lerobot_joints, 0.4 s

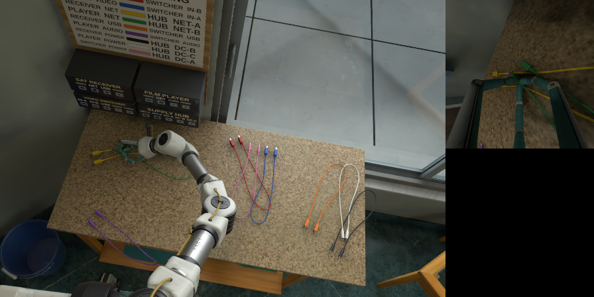R joints 58 25 -89 54 -54 41 -83, 640 62 15, 12 71 -69, -11 -68 -72, 9, tips 0 -17 200, 7 3 200, -7 3 200. Torso joints 449. Base. Camera 14 -292 1419, 45 -3 -89, 11 -99 8
{"j1.pos": 57.8, "j2.pos": 24.6, "j3.pos": -89.2, "j4.pos": 53.8, "j5.pos": -54.3, "j6.pos": 41.2, "j7.pos": -82.5, "grip.pos": 5, "thumb_x.pos": 0.0, "thumb_y.pos": -17.4, "thumb_z.pos": 199.6, "index_x.pos": 7.0, "index_y.pos": 2.9, "index_z.pos": 199.9, "middle_x.pos": -7.3, "middle_y.pos": 2.9, "middle_z.pos": 199.8, "t1.pos": 449.4, "forward.pos": 0.0, "left.pos": 0.0, "turn_left.pos": 0.0}

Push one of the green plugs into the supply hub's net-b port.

{"j1.pos": 58.5, "j2.pos": 27.0, "j3.pos": -90.1, "j4.pos": 58.7, "j5.pos": -55.8, "j6.pos": 39.6, "j7.pos": -79.5, "grip.pos": 6, "thumb_x.pos": 0.0, "thumb_y.pos": -17.5, "thumb_z.pos": 199.6, "index_x.pos": -7.6, "index_y.pos": -1.0, "index_z.pos": 194.2, "middle_x.pos": 7.3, "middle_y.pos": 6.3, "middle_z.pos": 195.9, "t1.pos": 449.4, "forward.pos": 0.1, "left.pos": 0.0, "turn_left.pos": 0.0}
